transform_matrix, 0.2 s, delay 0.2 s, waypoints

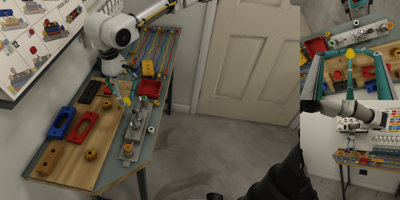R 536 -216 91, -13 -2 -99, 72 68 -10, 28, tips 0 -19 199, 17 11 200, -19 11 200. Base. Camera 314 303 663, 17 -67 -72, -98 -21 -3
matrix: -0.677 0.725 -0.127 0.536 0.732 0.681 -0.017 -0.216 0.075 -0.105 -0.992 0.091; gripper: 0.028; thumb: 0.000 -0.019 0.199; index: 0.017 0.011 0.200; middle: -0.019 0.011 0.200
base: 0.000 0.000 0.000

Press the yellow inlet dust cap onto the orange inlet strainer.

matrix: -0.672 0.724 -0.153 0.524 0.734 0.679 -0.013 -0.101 0.094 -0.121 -0.988 0.130; gripper: 0.013; thumb: 0.000 -0.006 0.195; index: -0.001 0.000 0.192; middle: 0.002 -0.002 0.192
base: 0.000 -0.001 0.000
